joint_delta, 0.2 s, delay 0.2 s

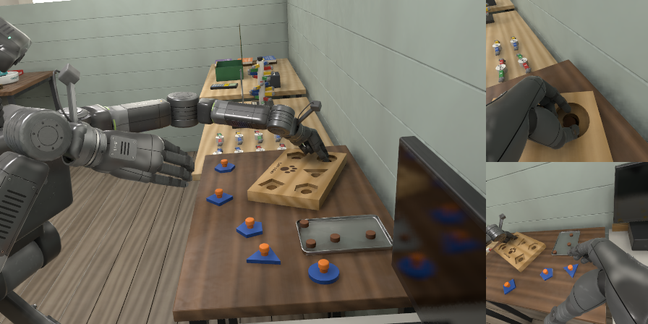R joints 81 33 -34 112 -96 79 -109, 461 -21 1096, -24 73 -64, 96 29 -2, 96, tips 15 -12 123, 21 106 124, 4 106 125, -13 107 122, -28 104 102. L joints 92 62 -87 63 41 -68 125, 633 637 857, 55 10 -83, 17 -99 0, 12, tips 15 -28 125, 15 -66 125, 7 -43 69, -10 -41 61, -22 -40 55. Torso joints 187. Camera 878 -621 1377, -36 85 -38, 93 35 -8

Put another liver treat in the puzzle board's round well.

L503501503499509497492501t500501500i500500500m499500504r500500503l500500503
